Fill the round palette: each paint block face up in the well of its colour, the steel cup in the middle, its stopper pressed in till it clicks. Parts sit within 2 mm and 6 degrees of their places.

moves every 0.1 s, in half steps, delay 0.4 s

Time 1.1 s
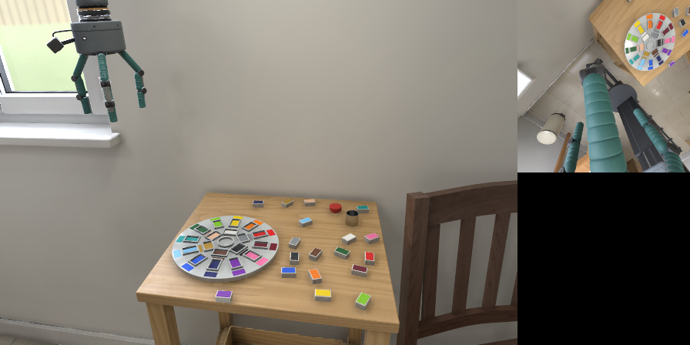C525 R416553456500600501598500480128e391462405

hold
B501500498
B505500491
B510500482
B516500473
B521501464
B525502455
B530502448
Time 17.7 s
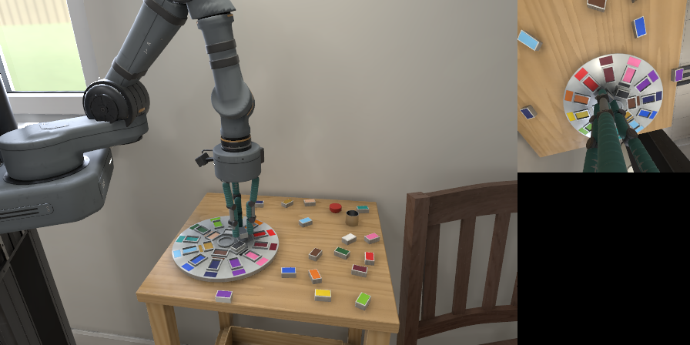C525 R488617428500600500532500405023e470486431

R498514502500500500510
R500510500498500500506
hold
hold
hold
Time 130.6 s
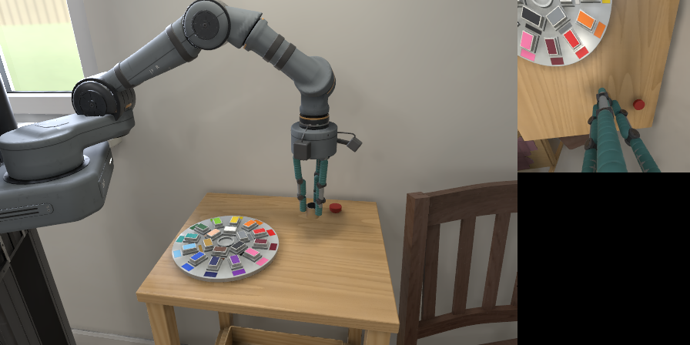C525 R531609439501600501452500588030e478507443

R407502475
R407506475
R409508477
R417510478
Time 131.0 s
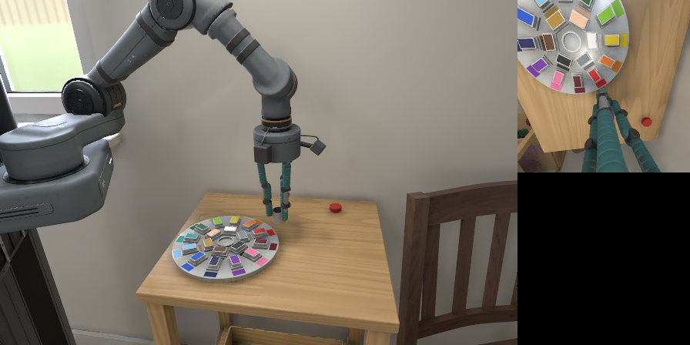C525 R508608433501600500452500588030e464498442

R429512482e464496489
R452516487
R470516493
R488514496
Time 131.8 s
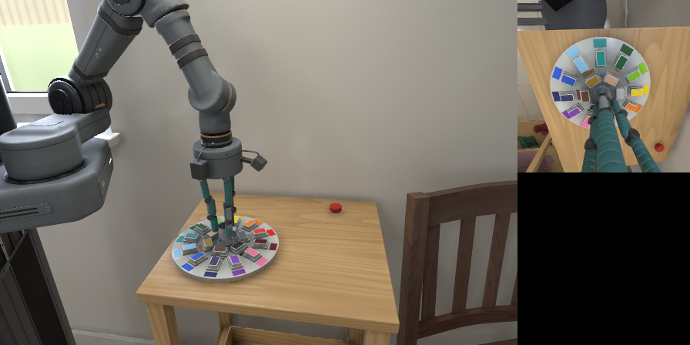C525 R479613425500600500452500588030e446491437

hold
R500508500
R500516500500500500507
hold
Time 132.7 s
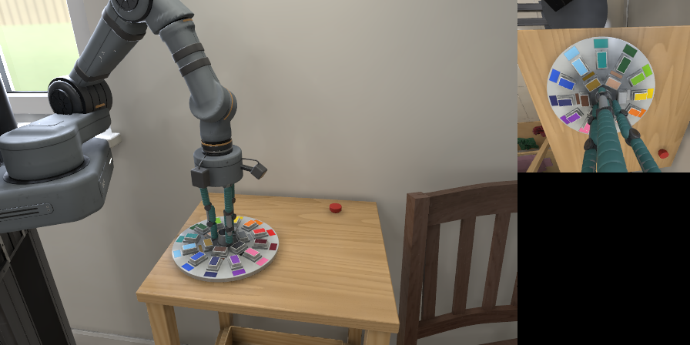C525 R479617425500600500452500588034e448493436

R504468502
R524460513500498500500
R549462525500496500507
R571472538500494500500
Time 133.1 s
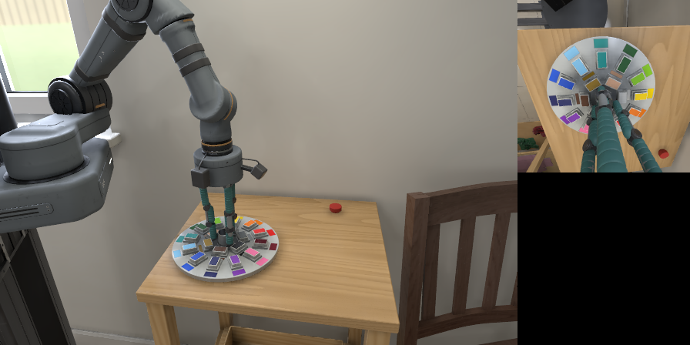C525 R479617425500600500452500588037e448493436

R585482544500494500500
R591490547500494500500
R591496547502494500500
R591500547502494498500
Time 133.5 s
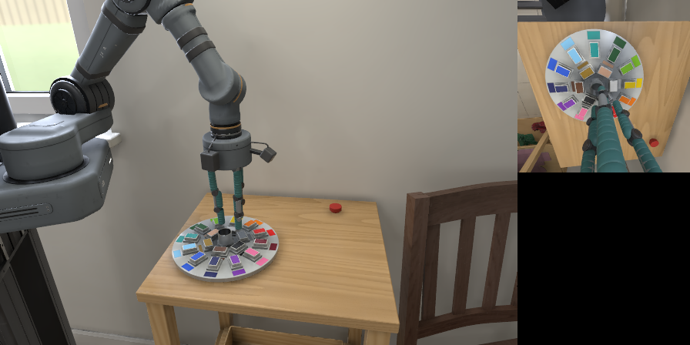C525 R486608429500600500450500587040e447490440

R591504547502494498500
R591508549500494498500
R593510547500496498500
R591512547502494498500
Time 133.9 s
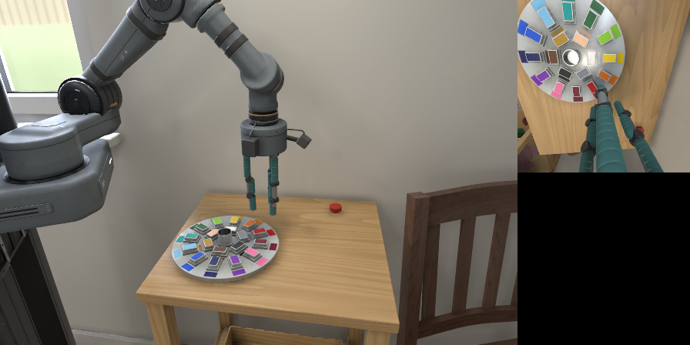C525 R503606438499600499447500585044e458494445

R591516547502494498500
R591522547502494498500
R589526545502494498500
R573530536502494496500
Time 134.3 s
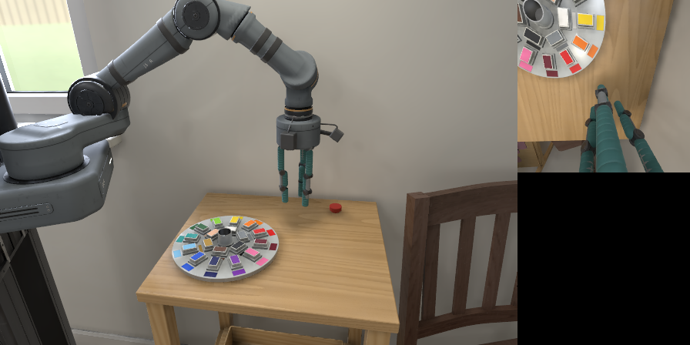C525 R522607448499600499443500582044e472503450

R555530526502496496500
R533526517502496498500
R518520507
R508512502
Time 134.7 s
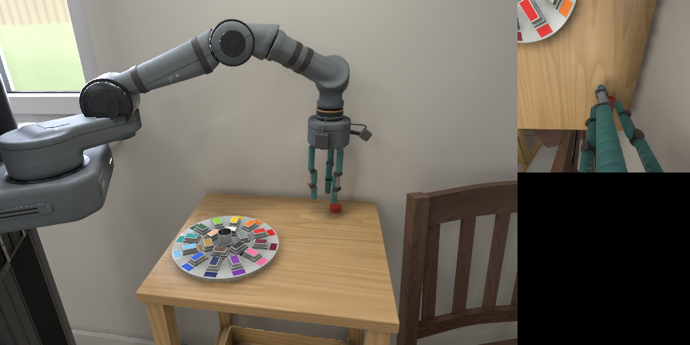C525 R543612460499600499439500579044e487517453

hold
hold
R500500500500500498500
hold
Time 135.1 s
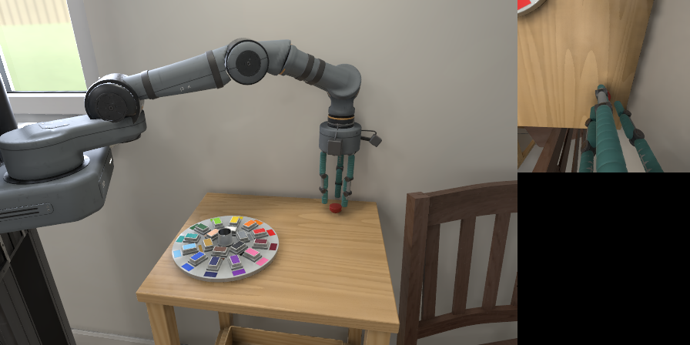C525 R549617463499600500438500578044e494527453

R500500500
hold
R502508500
R500516500
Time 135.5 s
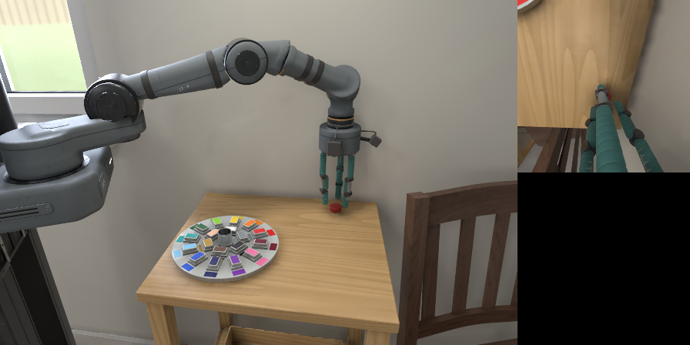C525 R549617463500600500438500578044e493527453

R500522500
R500520500500500500480
R500514500
R500506500
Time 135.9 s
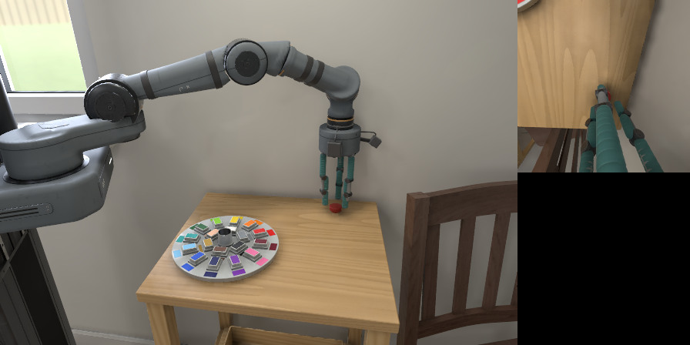C525 R549619463500600500438500578044e493527453

hold
hold
hold
R500486500500500500492
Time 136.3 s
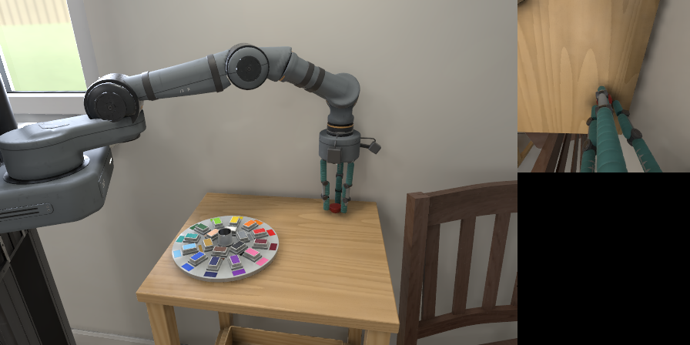C525 R549622463500600500438500578033e494529453

R496468496
R478454487
R455448477
R435452468e444432498
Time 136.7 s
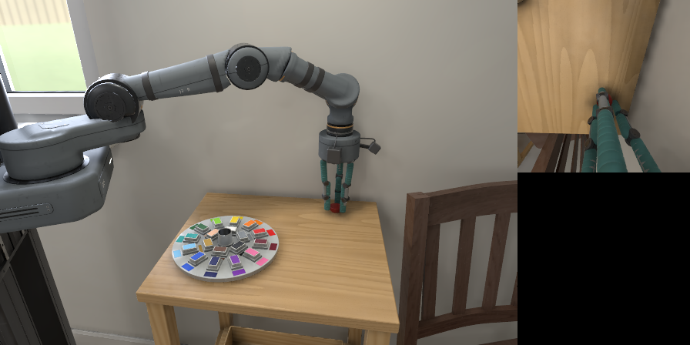C525 R549622463500600500438500578031e494529453

R421462460
R413472456
R411478455
R411484453
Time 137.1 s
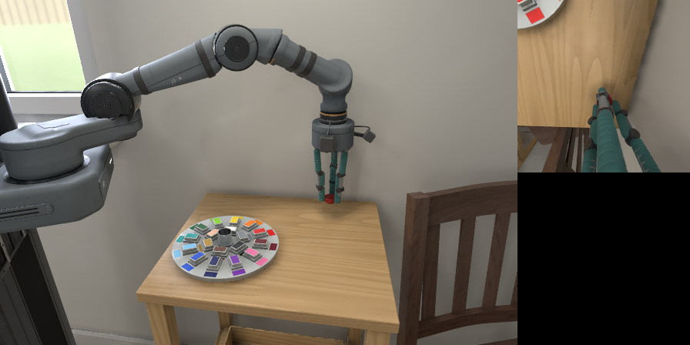C525 R543612459501600500438500578031e489519453

R411488453
R411492453
R411494453
R411496455500500504500
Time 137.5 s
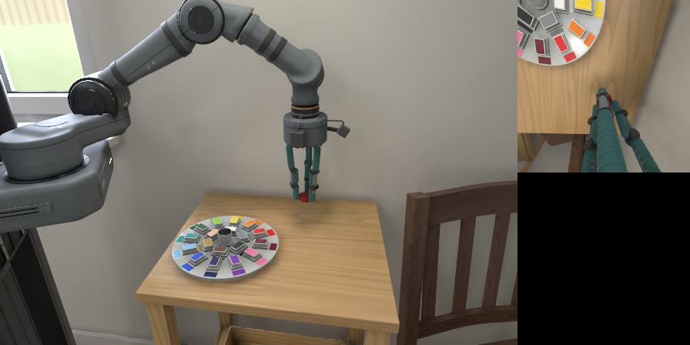C525 R525606450502600500438501578031e474505451

R413498454
R413504454
R413506454
R423510460
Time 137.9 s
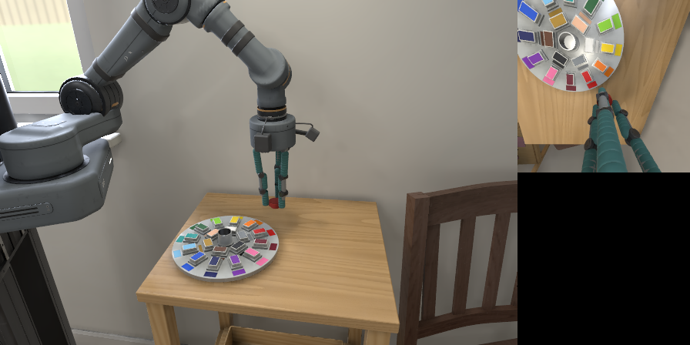C525 R506604440501600500437501578031e460495446

R435512466
R455514475
R474516487
R488516494
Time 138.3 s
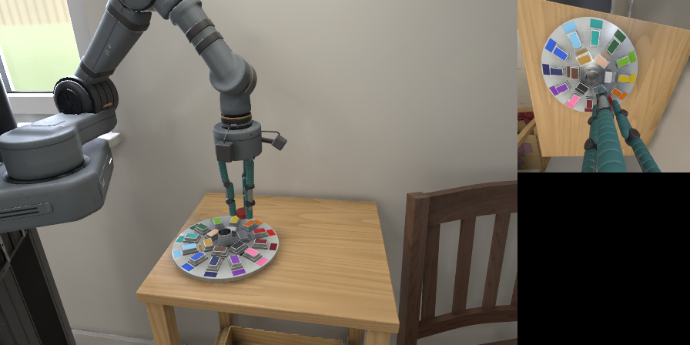C525 R488605430501600501438500578031e449489441

R498512498
R500508500
R502506500
hold
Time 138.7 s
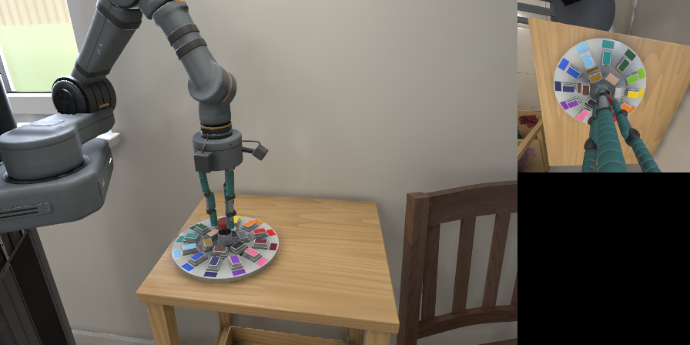C525 R479608425500600500437500578031e445487438

hold
hold
R498508500
R498518500
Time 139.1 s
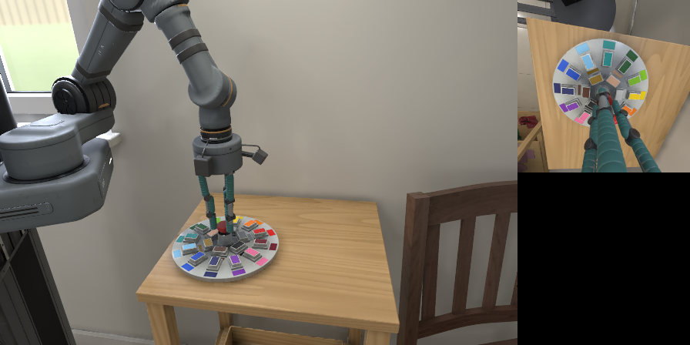C525 R479610425500600500437500578031e446489437

R500520500
R502516500
R500516500
R500522500
R500524500
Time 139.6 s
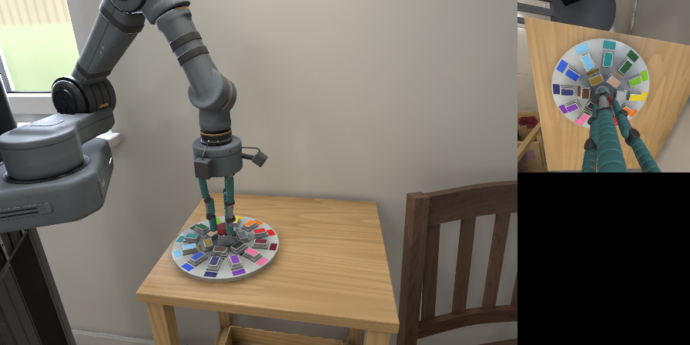C525 R479612425500600500438500578031e447490437

R500526500
hold
hold
hold
R500514500
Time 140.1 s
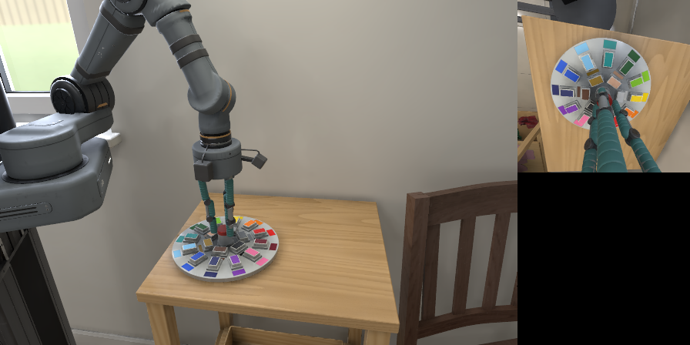C525 R479613425500600500438500578031e448490437

R500502500
R500496500
R500494500
hold
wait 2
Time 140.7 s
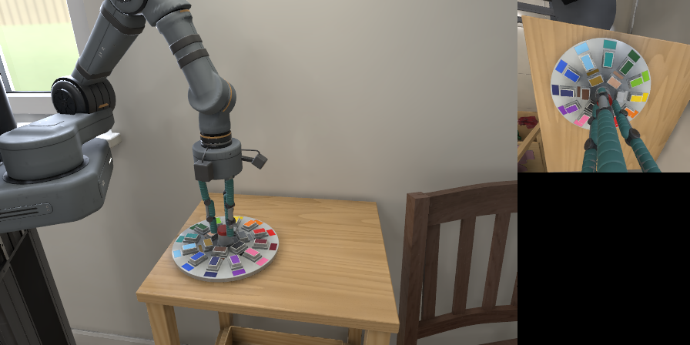C525 R479613425500600500438500578031e447490437

R500502500
R500504500500500500515
R500504500
hold
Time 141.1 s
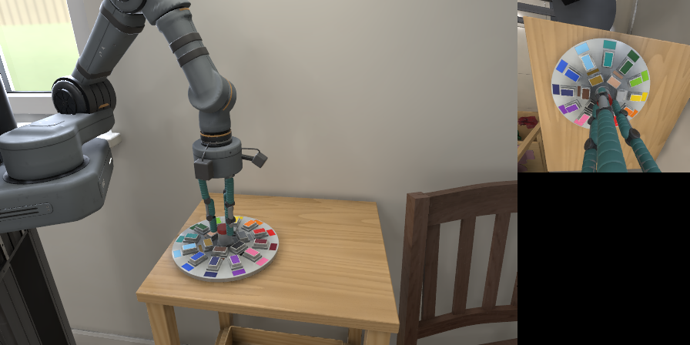C525 R479612425500600500437500578031e447490437

hold
R500498500
R500488500e486496504
R500472500500500500540
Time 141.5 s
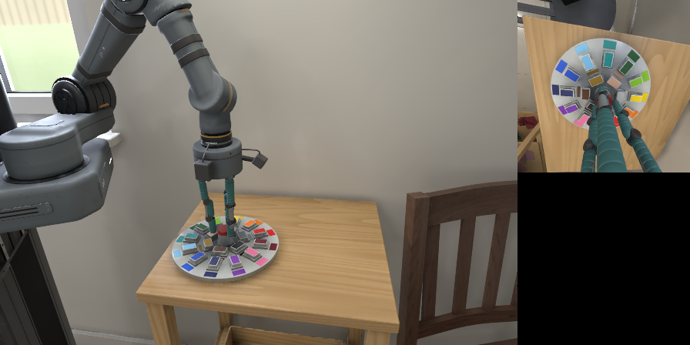C525 R479613425500600500437500578039e447490437

R498452500500498498540
R496436498500498500540
R488422498500500500540
R480416499500500502540
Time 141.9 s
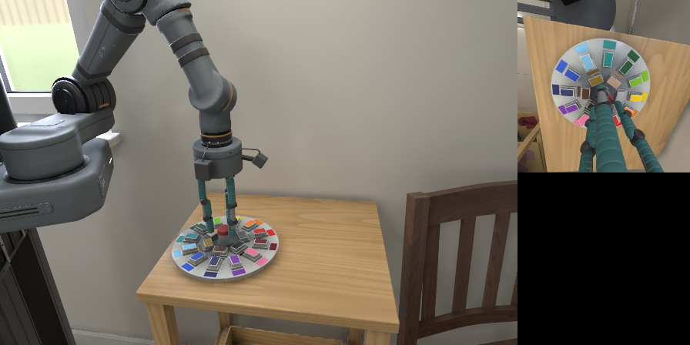C525 R479612425500600500438500578046e446490437

R470424497500500502540
R468440497500500502540
R472460497500500502540
R480476499500500502534
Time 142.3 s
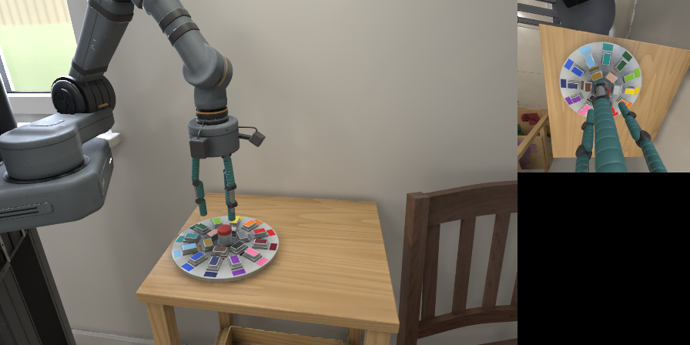C525 R478600425500600500437500578063e438482440

R490490500
hold
hold
hold
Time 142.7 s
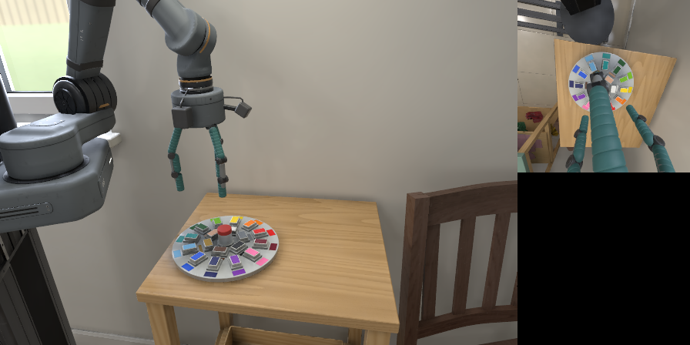C525 R471584424501600500437501578103e427476444

hold
hold
hold
hold
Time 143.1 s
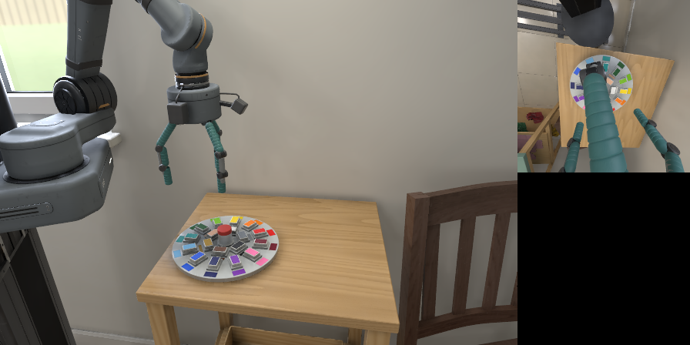C525 R470583424500600500437500578128e426475444

hold
hold
hold
hold
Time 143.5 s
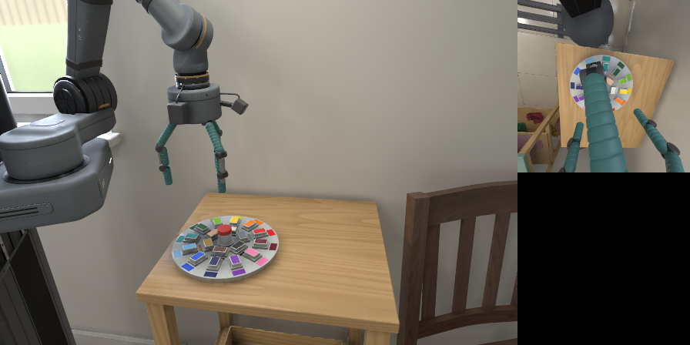C525 R470583424500600500437500578128e426475444

hold
hold
hold
hold
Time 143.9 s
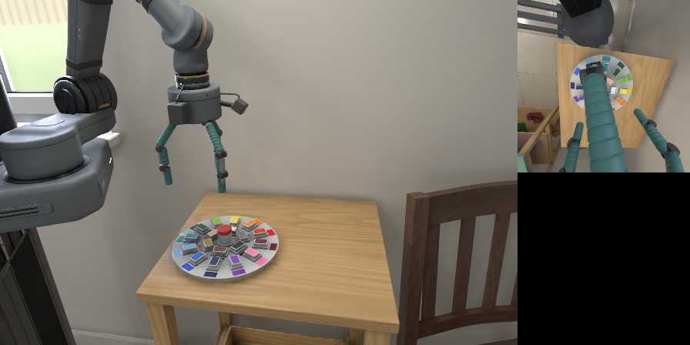C525 R470583424500600500437500578128e426475444

done
